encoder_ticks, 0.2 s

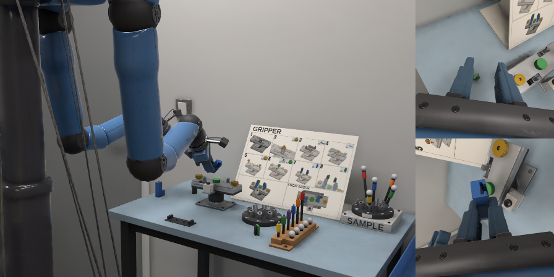R joints -31 3 102 -6 -62 -102, 543 34 155, 63 26 -73, -49 -59 -64, 16. L joints 10 2 103 29 -65 142, 593 209 168, 68 -32 -66, -43 -90 0, 34. Torso joints 817. Base. Camera -533 -1157 549, 65 73 -18, 75 -66 1
1699,2086,3206,1978,1339,889,16,2164,2074,3217,2374,1305,3664,34,817,0,0,2048

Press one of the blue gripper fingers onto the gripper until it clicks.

1670,2105,3178,1928,1356,678,8,2164,2074,3216,2374,1305,3664,34,817,0,0,2048
